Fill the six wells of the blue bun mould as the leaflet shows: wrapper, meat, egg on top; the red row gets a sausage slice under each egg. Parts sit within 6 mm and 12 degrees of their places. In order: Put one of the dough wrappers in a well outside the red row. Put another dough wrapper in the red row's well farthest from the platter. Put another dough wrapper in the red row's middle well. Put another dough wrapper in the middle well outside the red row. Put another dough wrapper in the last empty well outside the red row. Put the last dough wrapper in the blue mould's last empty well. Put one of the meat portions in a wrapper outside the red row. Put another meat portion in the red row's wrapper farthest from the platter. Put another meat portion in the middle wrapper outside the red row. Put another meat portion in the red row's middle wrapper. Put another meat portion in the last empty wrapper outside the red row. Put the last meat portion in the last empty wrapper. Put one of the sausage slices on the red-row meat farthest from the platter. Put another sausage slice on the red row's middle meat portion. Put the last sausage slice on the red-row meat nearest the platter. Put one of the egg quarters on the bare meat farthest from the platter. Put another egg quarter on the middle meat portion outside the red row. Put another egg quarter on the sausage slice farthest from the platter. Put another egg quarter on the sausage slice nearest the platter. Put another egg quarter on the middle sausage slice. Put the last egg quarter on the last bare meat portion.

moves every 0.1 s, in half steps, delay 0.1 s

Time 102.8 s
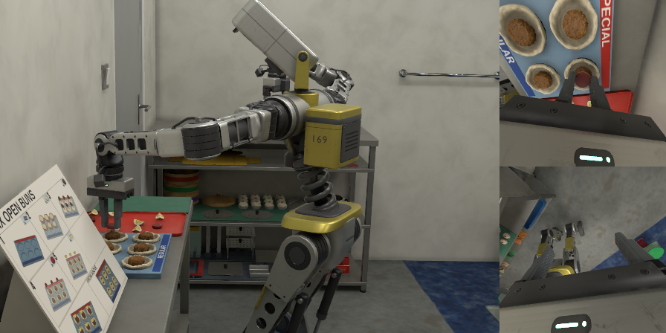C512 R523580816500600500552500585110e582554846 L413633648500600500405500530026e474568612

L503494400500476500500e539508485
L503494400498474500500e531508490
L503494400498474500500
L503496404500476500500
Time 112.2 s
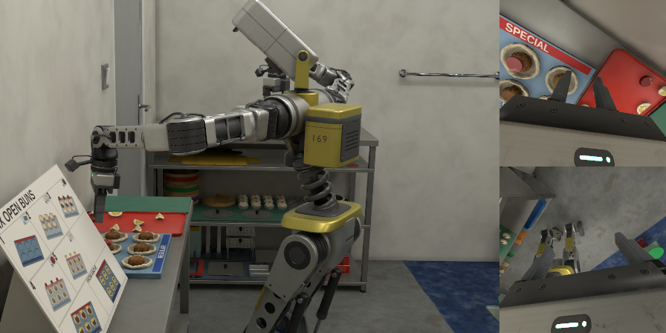C512 R523580816500600500552500585110e582554846 L401631663488599496470500595040e464566618

L461504595499520510500e442490552
Re496502500 L461506595499520510500e446488560
L463506595499522512500e448490560
L462504589499520512500
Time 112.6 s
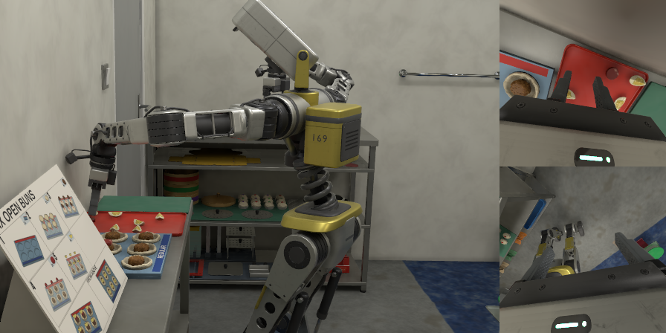C512 R523580816500600500552500585110e582554846 L392632684480598497486500599040e450564630

L471504568501516508500
L481504545500512506500
L492500523
hold
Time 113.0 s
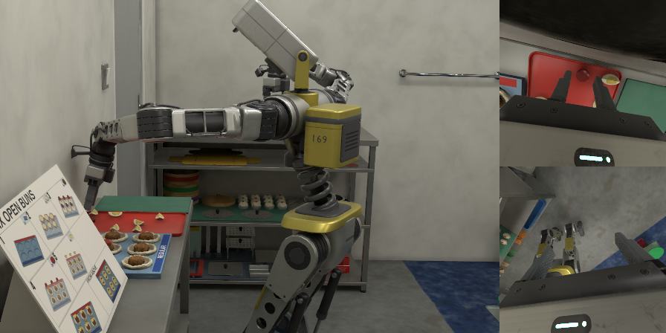C512 R523580816500600500552500585110e581554846 L387633698474597499497500600040e443564641

hold
hold
hold
L500526500
L500548500
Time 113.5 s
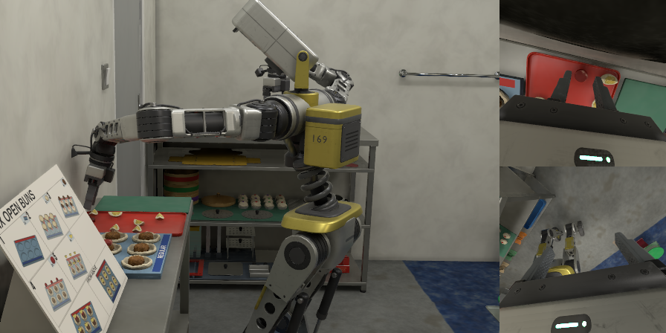C512 R523580816500600500552500585110e581554846 L387633698473596499497500600040e442564641

L500548500
L500532500
L500518500
L500508500
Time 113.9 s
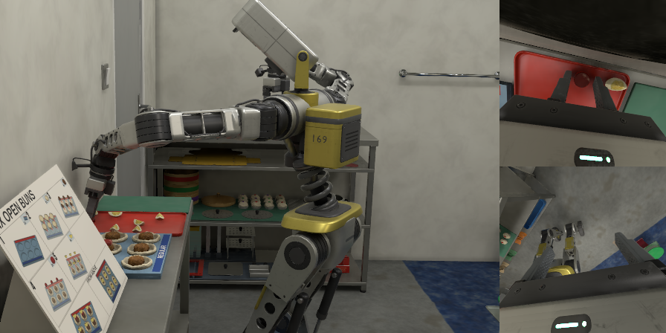C512 R523580816500600500552500585110e581554846 L387643698474597499497500600040e441567643

hold
hold
L500500500500500498482
hold
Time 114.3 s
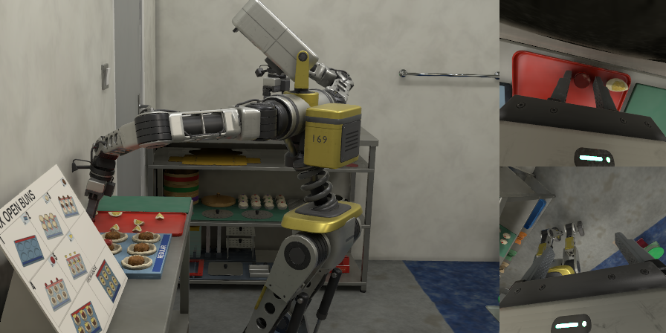C512 R523580816500600500552500585110e581554846 L387643698474597499497500600040e441567643

L500500500500500500500
hold
L500496500
L500474500
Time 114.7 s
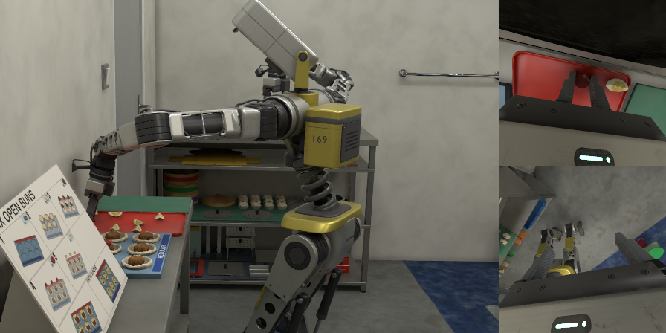C512 R523580816500600500552500585110e581554846 L387643698474597499497500600026e441567643

L506454494
L523456460
L541468427
L550478412
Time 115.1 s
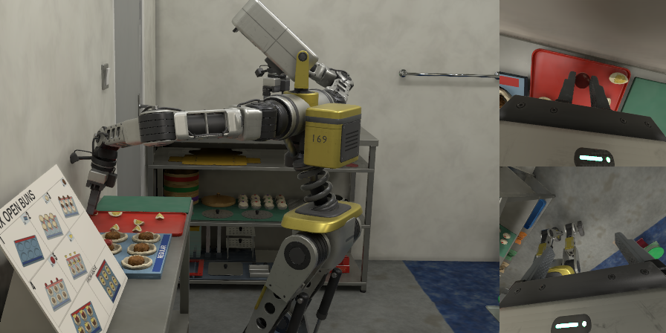C512 R523580816500600500552500585110e581554846 L390635692474597499497500600026e444565638

L552486410
L551490408
L553492408
L554492410
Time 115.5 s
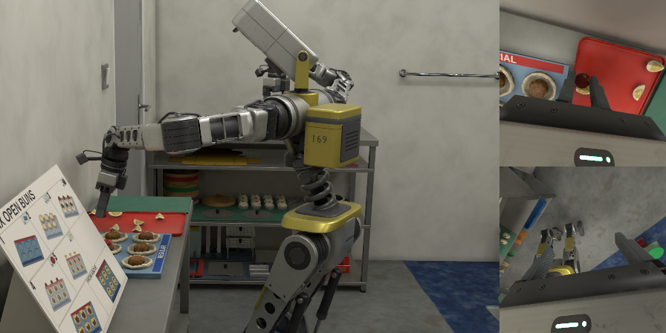C512 R523580816500600500552500585110e581554846 L401632672474597499497500600026e460566621

L550492412e591514453
L537494431e572514467
L525496456e549510480
L513498479e522504492
